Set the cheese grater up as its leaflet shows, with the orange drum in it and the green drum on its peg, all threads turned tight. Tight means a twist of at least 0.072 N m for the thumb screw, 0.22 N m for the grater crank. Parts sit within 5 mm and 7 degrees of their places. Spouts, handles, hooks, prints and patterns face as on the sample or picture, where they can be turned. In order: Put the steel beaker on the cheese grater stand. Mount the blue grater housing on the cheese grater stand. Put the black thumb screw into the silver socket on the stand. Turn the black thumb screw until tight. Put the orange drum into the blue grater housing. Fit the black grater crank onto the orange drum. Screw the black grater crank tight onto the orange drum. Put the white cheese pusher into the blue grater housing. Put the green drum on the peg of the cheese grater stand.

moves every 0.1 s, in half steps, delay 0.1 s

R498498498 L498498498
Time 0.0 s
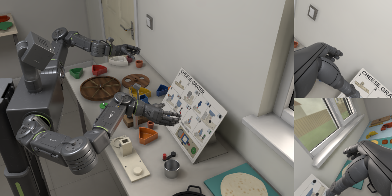C536 R521690489577537552557496418081t513490603i518589604m503590605r489590602l476588586e444677418 L484690610590535474474495403081t513510603i518411604m503411605r489410602l476412586e380683645

R498494498 L498494498
R498482498e500484502 L498482498e500480500
R498464498e500468502 L496464499e500464500
R498444498e500450502 L496444499e500448498
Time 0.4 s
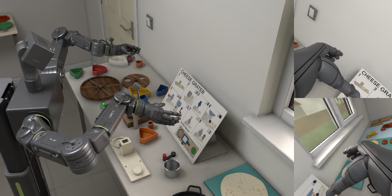C536 R521689489577537552557496418081t513490603i518589604m503590605r489590602l476588586e444677418 L484689610590535474474495403081t513510603i518411604m503411605r489410602l476412586e380682645

R498438498e500446502 L496438499e500440498
R496440499e500446502 L496438499e500440498
R498444498e502448500 L498444498e500444500
R498442498e502446500 L498442500e502442500
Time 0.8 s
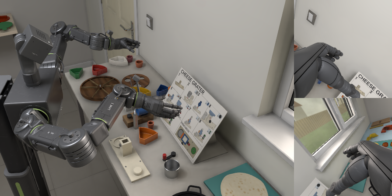C536 R521680489577537552557497418081t513490603i518589604m503590605r489590602l476588586e444669418 L483680610590535474474495403081t513510603i518411604m503411605r489410602l476412586e380674645

R498440498e502442500 L498440500e502440500
R498440498e502440500 L498440498e502438500
R498450498e502442500 L496450499e502446502
R498468498 L496468499
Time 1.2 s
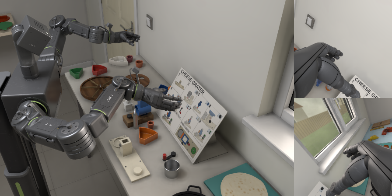C536 R521671489577537552557496418081t513490603i518589604m503590605r489590602l476588586e444660418 L484671610590535474474495403081t513510603i518411604m503411605r489410602l476412586e380665645

hold
L498494498
hold
L498496498
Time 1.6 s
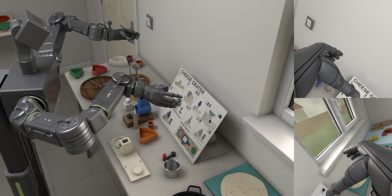C536 R521668490577537552557496418081t513490603i518589604m503590605r489590602l476588586e444655418 L484668610590535474474495403081t513510603i518411604m503411605r489410602l476412586e380661645

hold
hold
B500498502
B501488510
B503473523
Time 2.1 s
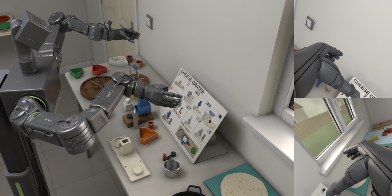C536 R522668490577537552557496418081t513490603i518589604m503590605r489590602l476588586e444655418 L483668611590535475475495403081t513510603i518411604m503411605r489410602l476412586e380660645

B505459536
B507449544
B507444548
B507445547
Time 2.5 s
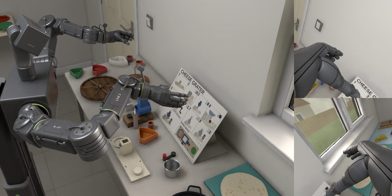C536 R527668488571537560566497425081t513490603i518589604m503590605r489590602l476588586e456655410 L476668604592535485485495401081t513510603i518411604m503411605r489410602l476412586e372659630

B506452542
B505462533
B503476521
B501489509
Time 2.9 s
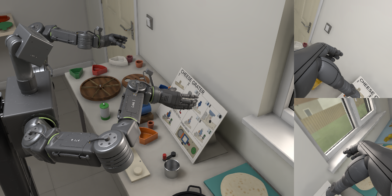C536 R534668487563537568574497433081t513490603i518589604m503590605r489590602l476588586e474655402 L470667596593535496497496400081t513510603i518411604m503411605r489410602l476412586e362660610

B500490506
B499478512
R497498494 B499462521
B499450527
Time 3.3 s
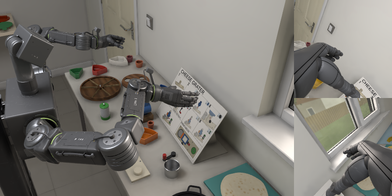C536 R535668490561538570576496436081t513490603i518589604m503590605r489590602l476588586e478655399 L467669597594535498500494400081t513510603i518411604m503411605r489410602l476412586e360660603

B499444530
B499444530
B500449527
B500459522
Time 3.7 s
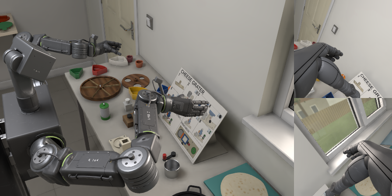C536 R542668476555537575582497442081t513490603i518589604m503590605r489590602l476588586e491655385 L465667577593535507509496400081t513510603i518411604m503411605r489410602l476412586e356659579

B500473515
B500489507
hold
hold
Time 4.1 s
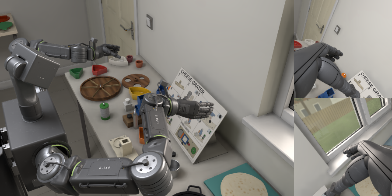C536 R545668474552537577584497445081t513490603i518589604m503590605r489590602l476588586e500655380 L465667572593535510513495401081t513510603i518411604m503411605r489410602l476412586e355661566

hold
hold
hold
hold
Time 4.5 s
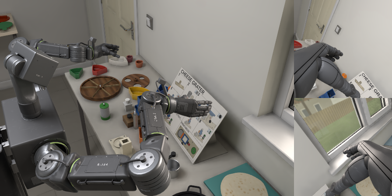C536 R544668476552537577584496445081t513490603i518589604m503590605r489590602l476588586e499655380 L464668573593535510512495401081t513510603i518411604m503411605r489410602l476412586e355660567

hold
hold
hold
hold
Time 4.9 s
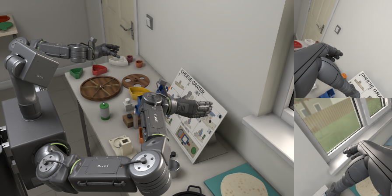C536 R544668475552537577584496445081t513490603i518589604m503590605r489590602l476588586e499655380 L464668573593535510512495401081t513510603i518411604m503411605r489410602l476412586e355660567

hold
hold
L498500498
L497506505498500502500
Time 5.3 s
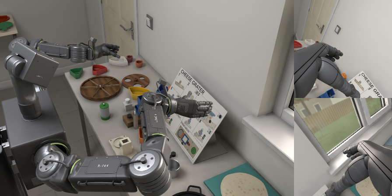C536 R544668475552537577584496445081t513490603i518589604m503590605r489590602l476588586e499655380 L464668573593535510512495401081t513510603i518411604m503411605r489410602l476412586e355660567

L495518517497500509500
L496536531497502515500
L498560543494506523500
L501588551489512530500e505590515
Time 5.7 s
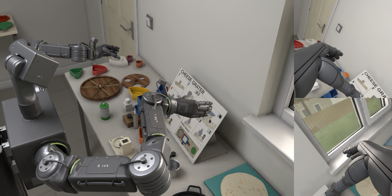C536 R544668475552537577584496445081t513490603i518589604m503590605r489590602l476588586e499655380 L464671576591540509512494401081t513510603i518411604m503411605r489410602l476412586e355663567

L509616549486520537500e511612516
L519644539485532541500e523630512
L536668518486546545500e540640507
L555680490492560546500e561650501
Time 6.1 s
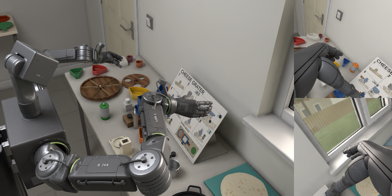C536 R544668475552537577584496445081t513490603i518589604m503590605r489590602l476588586e500655380 L466690584582557495502489401081t513510603i518411604m503411605r489410602l476412586e356678569

L574682458502574544500e584654493
L595674428515588540500e606654481
L609664397527600536500e625644469
L622650368538610530500e642632456
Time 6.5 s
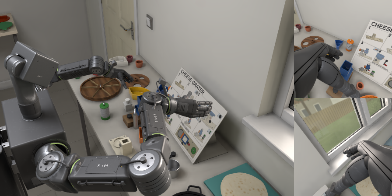C536 R544668475552537577584496445081t513490603i518589604m503590605r489590602l476588586e499655380 L476719578558575468467486407081t513510603i518411604m503410605r489410602l476412586e367701569

L631632338547618522500e654614442
L635612313553626515500e662596430
L633590293558630508500e666574419
L625568280561630499500e665554411
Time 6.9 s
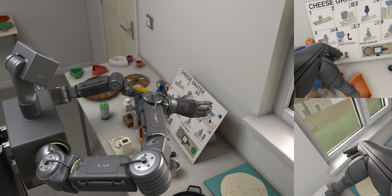C536 R544668475552537577584496445081t513490603i518589604m503590605r489590602l476588586e499655380 L496741554523589461418496442081t513510603i518411604m503410605r489410602l476412586e390721561

L612544278562628493500e656534407
L599524285560622485500e643518405
L583510298560614481500e628504408
L568500315555602480500e610496413
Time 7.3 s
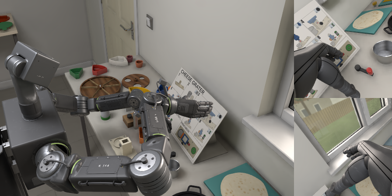C536 R545668475552537577584497445081t513490603i518589604m503590605r489590602l476588586e499655380 L513750521506598483401507508081t513510603i518411604m503410605r489410602l476412586e414728548

L552492340549588479500e594490422
L539488369541574480500e573488434
L527488400532556484500e554488448
L514490432520538488500e536490463
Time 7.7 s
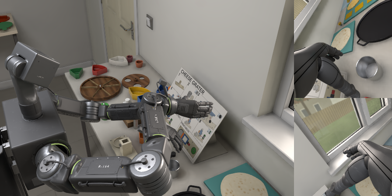C536 R545668475552537577584497445081t513490603i518589604m503590605r489590602l476588586e499655380 L522749497513599505417508555081t513510603i518411604m503410605r489410602l476412586e430727535

L505494462511522494500
hold
hold
hold
